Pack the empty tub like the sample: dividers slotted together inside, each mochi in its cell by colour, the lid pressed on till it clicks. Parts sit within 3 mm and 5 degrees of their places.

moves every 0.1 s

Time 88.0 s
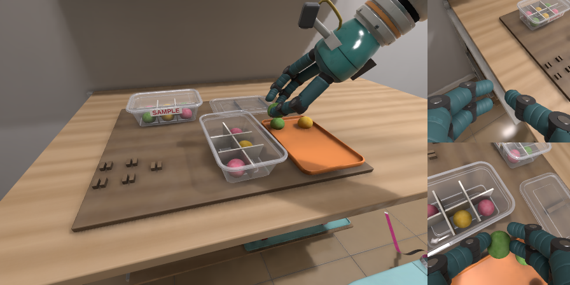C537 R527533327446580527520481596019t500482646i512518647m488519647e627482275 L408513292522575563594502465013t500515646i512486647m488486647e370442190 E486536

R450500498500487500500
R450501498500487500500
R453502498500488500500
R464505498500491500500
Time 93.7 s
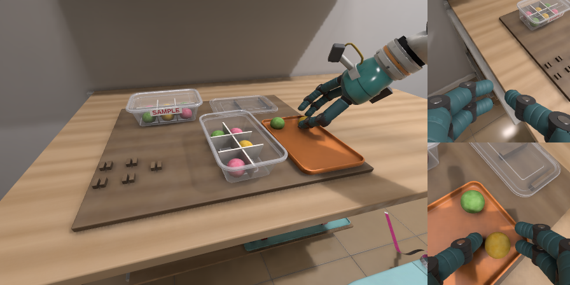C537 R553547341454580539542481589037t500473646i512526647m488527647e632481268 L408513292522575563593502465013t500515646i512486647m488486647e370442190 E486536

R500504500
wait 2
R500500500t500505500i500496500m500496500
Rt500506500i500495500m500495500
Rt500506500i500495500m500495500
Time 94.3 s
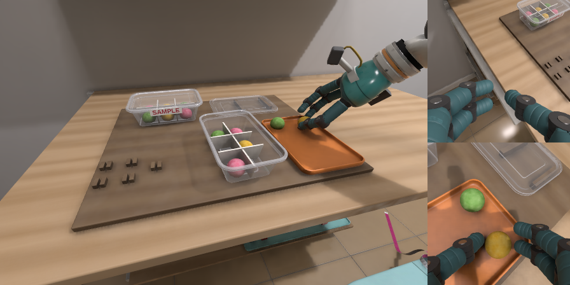C537 R553548341454580539542481589031t500476646i512524647m488524647e632482268 L408513292522575563593502465013t500515646i512486647m488486647e370442190 E486536

Rt500504500i500495500m500495500
Rt500504499i500498500m500498500
Rt500506498i500496499m500496499
Rt500506498m500496499
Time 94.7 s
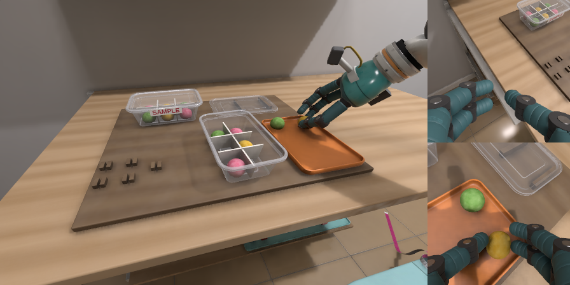C537 R553548341454580539542481589023t500481645i512520647m488521647e632482268 L408513292522575563593502465013t500515646i512486647m488486647e370442190 E486536

Ri500497499
hold
hold
R500496500t500501500
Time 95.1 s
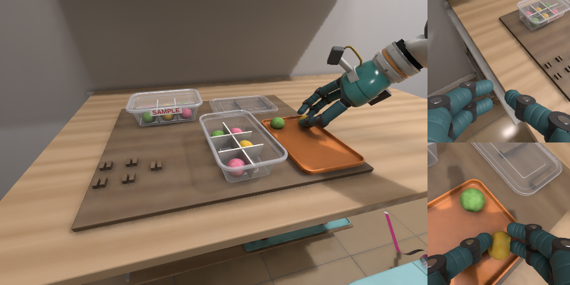C537 R553548341454580539542481589017t500484644i512517646m488519646e632482268 L408513292522575563593502465013t500515646i512486647m488486647e370442190 E486536

R500491500
R500483500
R499476499t500500501i500501501m500499500
R494473497500499500500
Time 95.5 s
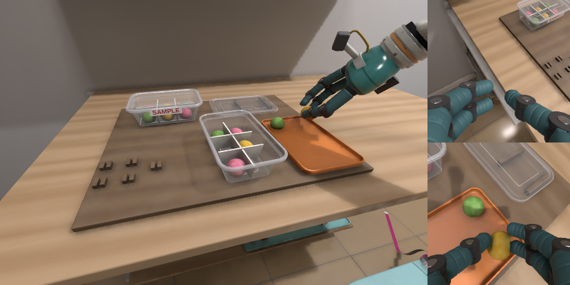C537 R553541341454580539542481589018t500483645i512517646m488519646e633478268 L408513292522575563593502465013t500515646i512486647m488486647e370442190 E486536

R487475493500497500500
R476484487500493500500i500499500
R467492482500490500500m500498500
R461498480500489500500
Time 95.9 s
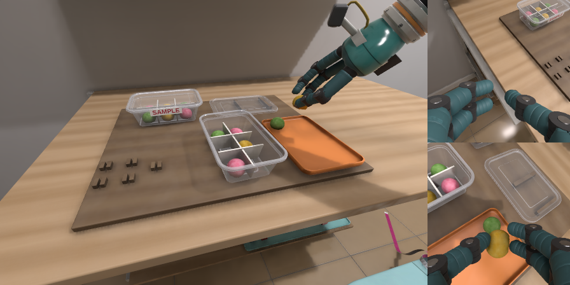C537 R543533336451580535534481592019t500482646i512518646m488520647e631477271 L408513292522575563593502465013t500515646i512486647m488486647e370442190 E486536

R459500479500489500500
R458501477499488500500e484515517
R458501477499488500500e482514518
R459501478500488500500
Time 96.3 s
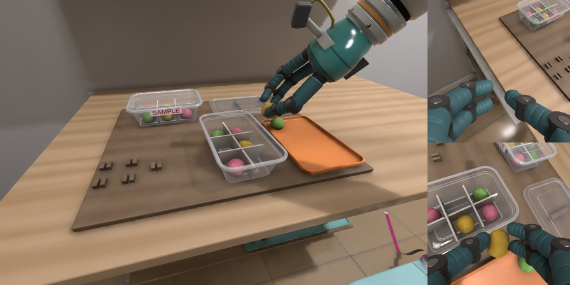C537 R525533326446580525517481597019t500482646i512517646m488519647e624484278 L408513292522575563593502465013t500515646i512486647m488486647e370442190 E486536

R459501478500488501500
R461502480500489501500
R466505482500491500500
R477509488500494500500
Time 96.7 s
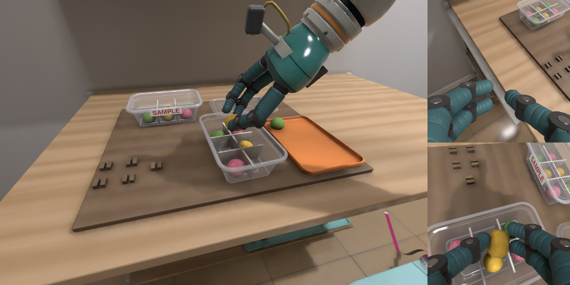C537 R508535316442580516501481598019t500482646i512517646m488519647e614492285 L408514292522575563593502465013t500515646i512486647m488486647e370442190 E486536

R489512494500497500500
R497510498
R500507499
hold
